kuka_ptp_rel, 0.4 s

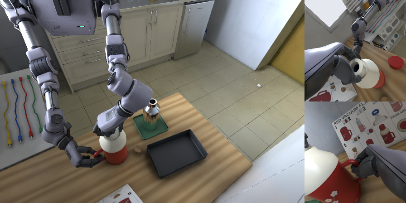R joints 49 -18 34 51 -36 4, 713 117 88, 3 91 -42, 100 -4 0, 0, tips 15 44 123, 21 52 125, 5 50 125, -11 40 59, -27 38 54. L joints 68 2 44 40 -107 -75, 672 185 223, 0 0 -100, -4 100 0, 49, tips 10 -15 124, 23 -79 125, 5 -80 125, -12 -43 56, -28 -40 51. Torso joints 381. Base. Camera 1031 241 776, -65 18 -74, 19 98 7

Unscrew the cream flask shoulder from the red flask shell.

R: PTP_REL {A1 0.11, A2 0.02, A3 -0.17, A4 0.11, A5 0.05, A6 -0.09}
R: SET_index({index_x 0.1, index_y -0.9, index_z -0.1})
R: SET_ring({ring_x -0.1, ring_y 0.2, ring_z -1.8})
R: SET_little({little_x -0.1, little_y 0.2, little_z -1.1})
L: PTP_REL {A1 -14.54, A2 -2.57, A3 27.84, A4 -13.41, A5 7.86, A6 36.43}
L: GRIP(32.7)
L: SET_thumb({thumb_x 3.2, thumb_y -0.2, thumb_z -0.5})
